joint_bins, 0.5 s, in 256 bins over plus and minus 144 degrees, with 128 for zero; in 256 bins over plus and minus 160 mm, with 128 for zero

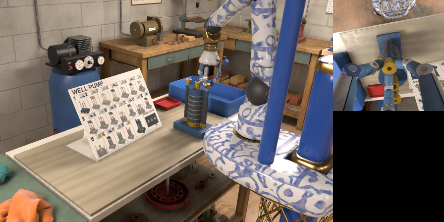R joints -63 5 -85 125 5 55 -76, 363 -109 265, 0 0 -100, 63 78 0, 21, tips 0 -18 146, 18 10 146, -14 9 146. Torso joints 579. Base. Camera -424 1081 737, 60 -70 -40, -75 -66 4

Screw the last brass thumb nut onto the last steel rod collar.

128 144 119 128 146 133 166 12 128 128 128 128 128 128 128 128 128 128 128 128 128
